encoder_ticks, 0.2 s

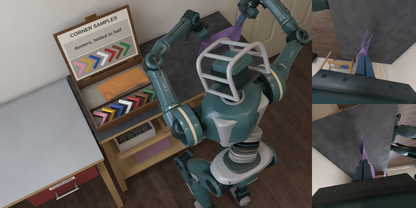R joints 87 66 -57 85 110 -106 -61, 461 -359 201, 7 43 -90, -100 5 -5, 2. L joints 112 -1 -93 68 119 -72 -25, 466 -155 201, 3 -42 -91, 100 -6 6, 3. Torso joints 263. Base. Camera -604 589 1521, 53 -21 -83, -47 -88 -8
3034,2800,1400,3010,3295,839,1350,2,3321,2040,995,2822,3399,1233,1760,3,263,0,0,2048

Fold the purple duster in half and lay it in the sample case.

3038,2747,1396,3062,3276,894,1427,0,3327,2142,988,2905,3384,1238,1741,5,262,0,0,2048
